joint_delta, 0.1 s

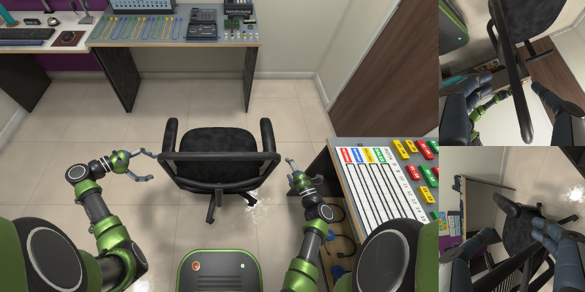R joints 33 -18 95 106 -52 56, 503 -312 795, 82 8 -57, -51 -34 -79, 66, tips 0 -42 145, 12 41 147, -12 41 146. L joints 40 3 91 82 -88 139, 477 279 865, 12 -83 -55, 89 -16 44, 65, tips 0 42 145, 12 -41 147, -12 -41 147. Torso joints 607. Base. Head 0 57. Camera 102 1 1599, 54 0 -84, 0 -100 0

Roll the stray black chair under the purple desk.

R571541519369405873500t500500500i500500500m500500500 L553512347611510614501t500500500i500500500m500500500 B500500500 E500500
